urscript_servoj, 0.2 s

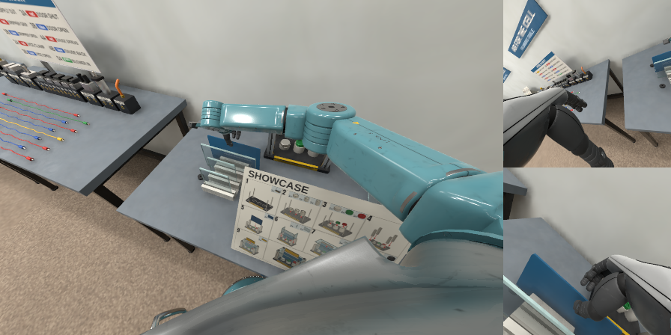R joints 80 12 -87 68 36 -90 99, 619 -126 932, 4 -4 -100, 76 -65 6, 29, tips 15 26 123, 24 70 125, 6 70 125. L joints 67 70 -18 118 77 -105 34, 423 377 1212, 0 0 -100, -100 0 0, 96, tips 15 12 123, 21 -106 124, 4 -106 125. Torso joints 341. Base. Head -20 52. Camera 127 -26 1390, 58 -21 -79, -34 -94 0
servoj([1.3912, 0.2129, -1.5193, 1.1894, 0.6239, -1.5661, 1.7303]) # right
rq_move(177) # right
set_thumb([0.015, 0.026, 0.123]) # right
set_index([0.024, 0.070, 0.125]) # right
set_middle([0.006, 0.070, 0.125]) # right
servoj([1.1737, 1.2253, -0.3226, 2.0657, 1.3509, -1.8279, 0.5956]) # left
rq_move(0) # left
set_thumb([0.015, 0.012, 0.123]) # left
set_index([0.021, -0.106, 0.124]) # left
set_middle([0.004, -0.106, 0.125]) # left
set_torso([0.341])
set_base([0.000, 0.000, 0.0000])
set_head([-0.3467, 0.9064])

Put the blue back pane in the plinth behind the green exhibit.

servoj([1.3687, 0.2058, -1.5259, 1.1688, 0.6061, -1.5413, 1.7377]) # right
rq_move(188) # right
set_thumb([0.015, 0.026, 0.124]) # right
set_index([0.024, 0.067, 0.126]) # right
set_middle([0.006, 0.066, 0.126]) # right
set_base([0.000, 0.000, -0.0004])
